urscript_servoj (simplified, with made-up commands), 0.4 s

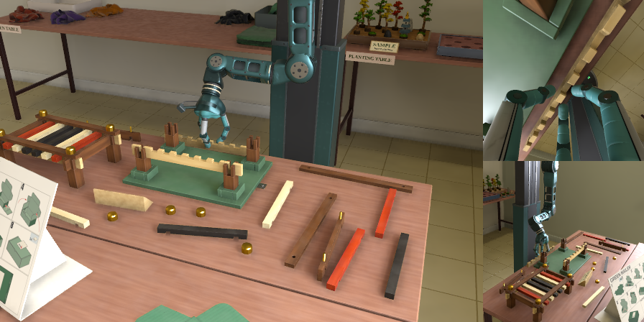R joints 81 -11 105 40 -88 99, 186 -230 775, 0 0 -100, -100 -1 0, 32, tips 0 -24 152, 21 12 152, -21 12 152. Torso joints 730. Base. Camera 1479 405 1466, -82 -33 -47, -38 93 0
servoj([1.4201, -0.1914, 1.8316, 0.6935, -1.5317, 1.7255])
rq_move(201)
set_thumb([0.000, -0.024, 0.152])
set_index([0.021, 0.012, 0.152])
set_middle([-0.021, 0.012, 0.152])
set_torso([0.730])
set_base([0.000, 0.000, 0.0000])

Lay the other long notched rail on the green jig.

servoj([1.4205, -0.1904, 1.7947, 0.6956, -1.5022, 1.7004])
rq_move(200)
set_base([0.000, 0.000, -0.0001])
